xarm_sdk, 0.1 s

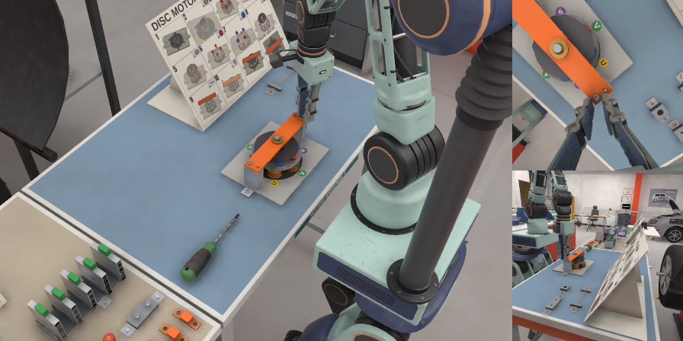R 332 -195 97, 0 0 -100, 90 -44 0, 17. Base. Camera -149 731 1039, 37 -55 -75, -82 -57 1
arm.set_servo_cartesian([332.4, -194.7, 96.8, -179.8, 0.1, 64.0])
arm.set_gripper_position(106)
base.move(0.0, 0.0, 0.0)

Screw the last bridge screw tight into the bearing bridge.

arm.set_servo_cartesian([331.9, -193.9, 96.9, -179.7, 0.1, 63.6])
arm.set_gripper_position(1)
base.move(-0.1, -0.2, 0.0)
